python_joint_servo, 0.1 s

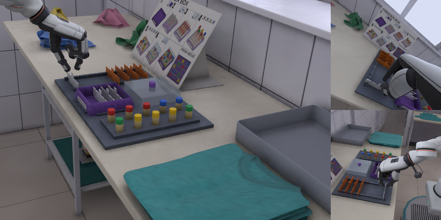R joints -37 -9 112 -51 57 44, 529 251 944, 9 0 -100, 99 -7 9, 1, tips 21 50 176, 23 83 179, 9 62 105, -14 57 94, -31 56 84. Torso joints 302. Base. Camera 138 -1096 1460, 44 79 -43, 88 -47 5
arm.servo_j([-0.654, -0.154, 1.952, -0.892, 0.996, 0.762])
arm.gripper.move(0.001)
arm.move_thumb(0.021, 0.050, 0.176)
arm.move_index(0.023, 0.083, 0.179)
arm.move_middle(0.009, 0.062, 0.105)
arm.move_ring(-0.014, 0.057, 0.094)
arm.move_little(-0.031, 0.056, 0.084)
torso.move(0.302)
base.move(0.000, 0.000, 0.000)

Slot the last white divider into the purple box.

arm.servo_j([-0.649, -0.158, 1.956, -0.882, 0.988, 0.758])
arm.gripper.move(0.002)
arm.move_index(0.022, 0.083, 0.178)
arm.move_little(-0.030, 0.056, 0.084)
base.move(0.000, 0.000, 0.001)
